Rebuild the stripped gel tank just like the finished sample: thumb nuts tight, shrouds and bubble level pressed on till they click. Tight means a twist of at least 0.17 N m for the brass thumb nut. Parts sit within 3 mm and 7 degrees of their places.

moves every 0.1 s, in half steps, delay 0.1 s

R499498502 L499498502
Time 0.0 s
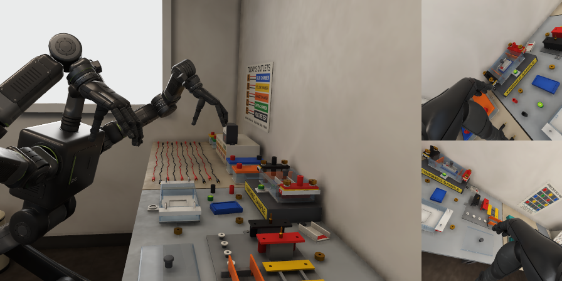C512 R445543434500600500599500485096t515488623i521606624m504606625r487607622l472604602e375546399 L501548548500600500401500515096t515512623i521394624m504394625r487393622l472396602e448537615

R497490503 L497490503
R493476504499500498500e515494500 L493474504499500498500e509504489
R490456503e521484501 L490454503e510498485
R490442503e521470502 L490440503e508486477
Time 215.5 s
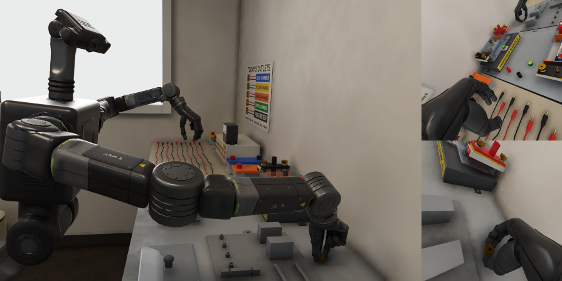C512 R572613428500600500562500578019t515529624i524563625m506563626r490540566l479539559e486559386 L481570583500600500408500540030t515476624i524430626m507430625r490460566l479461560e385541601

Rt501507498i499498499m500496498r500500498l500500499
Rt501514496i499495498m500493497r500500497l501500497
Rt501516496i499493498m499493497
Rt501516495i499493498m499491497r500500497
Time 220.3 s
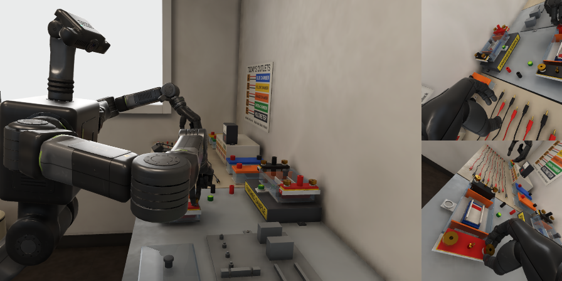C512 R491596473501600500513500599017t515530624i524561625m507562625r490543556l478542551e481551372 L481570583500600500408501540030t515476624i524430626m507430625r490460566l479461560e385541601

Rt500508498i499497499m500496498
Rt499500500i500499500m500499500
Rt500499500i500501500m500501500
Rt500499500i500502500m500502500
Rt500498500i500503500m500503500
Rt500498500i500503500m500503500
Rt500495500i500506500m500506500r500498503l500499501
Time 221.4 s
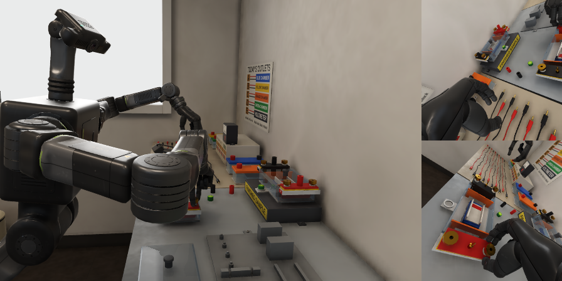C512 R491596473501600500513500599030t515524624i524569625m507570625r490540561l478540555e481551372 L481570583500600500408501540030t515476624i524430626m507430625r490460566l479461560e385541601

R499476498r500500502
R499458498r500500502l501500502
R499446498r500500502
R497436497r500500502l500500502
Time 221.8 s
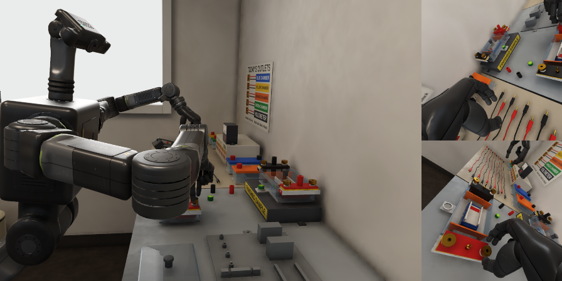C512 R491591473501600500513500599031t515524624i524569625m507570625r490540564l478540557e481549372 L481570583500600500408501540030t515476624i524430626m507430625r490460566l479461560e385541601

R498430499r500500502l500500502e503458503
R499440498
R499466498
hold
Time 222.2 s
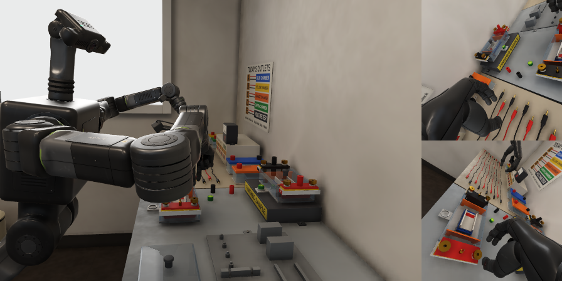C512 R491580473501600500513500599031t515524624i524569625m507570625r490540566l478540559e482542372 L481570583500600500408501540030t515476624i524430626m507430625r490460566l479461560e385541601

Rl501499500
hold
R499498498
hold
B497502500
B488509500
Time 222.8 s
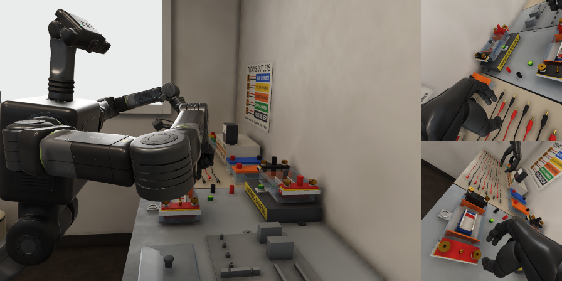C512 R491579473500600500513500599031t515524624i524569625m507570625r490540566l479539559e482542372 L481570583500600500408501540030t515476624i524430626m507430625r490460566l479461560e385541601

B476518501
B464526502
B455532502
B451535502
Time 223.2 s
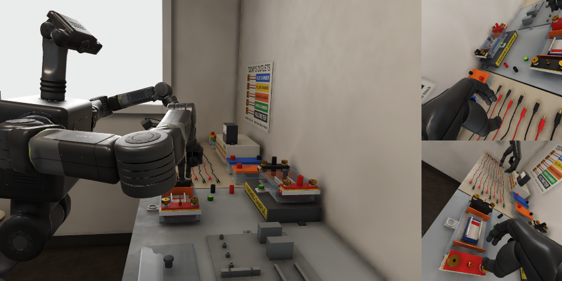C512 R479580480500600500512500599031t515524624i524569625m507570625r490540566l479539559e473542378 L469569589500600500408500539031t515476624i524430626m507430625r490460566l479461560e375541606

B453534502
B458530502
L511500493501500502500 B466524502
B478516501
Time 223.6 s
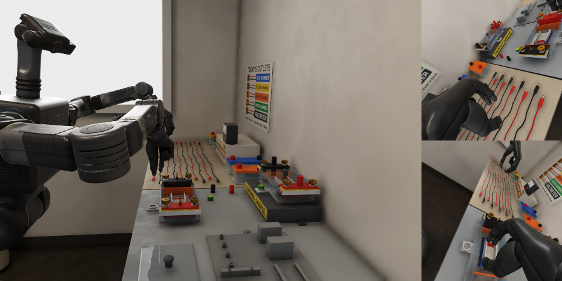C512 R457579492501600499512500599031t515524624i524569625m507570625r490540566l479539559e452542390 L446570602501600499408501539031t515476624i524430626m507430625r490460566l479461560e353541618

hold
hold
L507500496
hold
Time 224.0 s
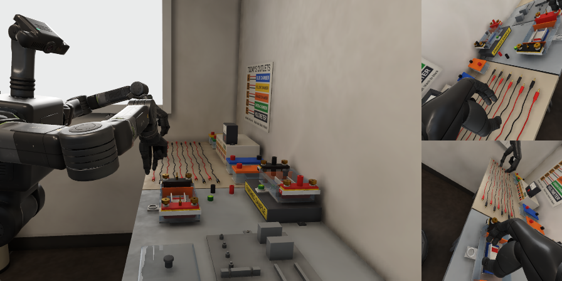C512 R454580494500600500512500599031t515524624i524569625m507570625r490540566l479539559e445542393 L443570604500600500408500538031t515476624i524430626m507430625r490460566l479461560e348542621

hold
hold
hold
hold
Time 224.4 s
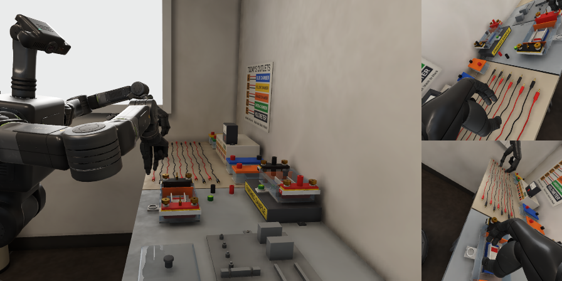C512 R454579494501600500512500599031t515524624i524569625m507570625r490540566l479539559e446542393 L443570604500600500408500538031t515476624i524430626m507430625r490460566l479461560e347541621

hold
R518506468 L509504464
R539514438 L516512429
R556520410 L523520396
